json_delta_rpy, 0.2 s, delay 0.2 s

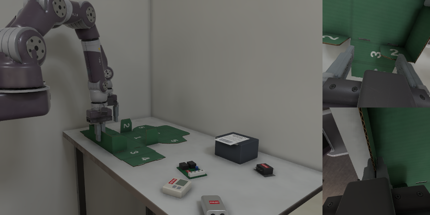R 364 12 40, 0 0 -100, 100 -1 0, 7. L 450 129 79, -2 0 -100, -100 0 2, 89. Base. Camera -67 -961 375, 60 77 -19, 79 -61 0

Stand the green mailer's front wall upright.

{"right": {"position": {"x": -0.5, "y": -0.1, "z": -2.8}, "grip": 0.00}, "left": {"position": {"x": 39.6, "y": -1.3, "z": 8.3}, "rotation": {"roll": 0.0, "pitch": 0.0, "yaw": -0.3}, "grip": 0.96}}
